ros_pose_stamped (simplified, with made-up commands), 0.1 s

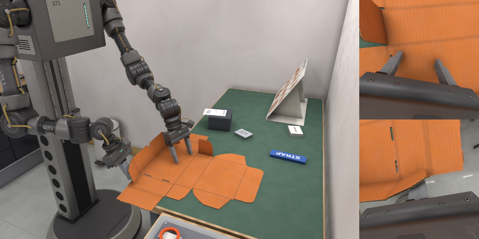R 502 -195 845, 43 5 -90, 12 -99 0, 0. L 611 27 837, 34 -10 -93, -28 -96 0, 76. Base. Camera 1074 -835 1476, -44 79 -43, 88 47 -3
right_pose: {position: {x: 0.5017, y: -0.1951, z: 0.8451}, orientation: {x: -0.973, y: -0.057, z: -0.224, w: 0.013}}
right_gripper: {position: 0.0000}
left_pose: {position: {x: 0.6113, y: 0.0269, z: 0.8373}, orientation: {x: 0.973, y: -0.140, z: 0.181, w: 0.026}}
left_gripper: {position: 0.0759}
base: {forward: 0.0000, left: 0.0000, turn_left: 0.000}

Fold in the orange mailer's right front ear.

right_pose: {position: {x: 0.5365, y: -0.1805, z: 0.8516}, orientation: {x: -0.976, y: -0.057, z: -0.208, w: 0.013}}
right_gripper: {position: 0.0001}
left_pose: {position: {x: 0.6095, y: 0.0273, z: 0.8175}, orientation: {x: 0.975, y: -0.141, z: 0.172, w: 0.025}}
base: {forward: 0.0000, left: 0.0000, turn_left: 0.001}
